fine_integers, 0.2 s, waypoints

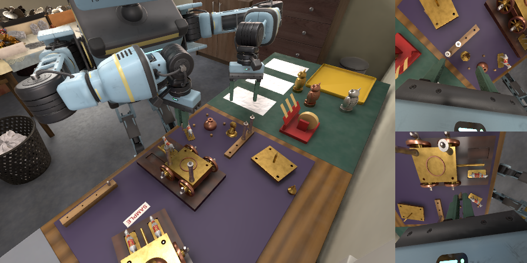R 463 -5 944, 0 -1 -100, -87 -49 1, 9. L 464 242 944, 21 -15 -97, -59 -80 0, 72. Base. Camera 929 -213 1399, -62 35 -70, 52 86 -3
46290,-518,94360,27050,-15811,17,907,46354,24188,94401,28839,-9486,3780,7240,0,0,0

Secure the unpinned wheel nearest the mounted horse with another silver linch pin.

48179,679,90360,26100,-17460,104,0,46307,24166,94437,28835,-9486,3771,7240,10,-22,-2
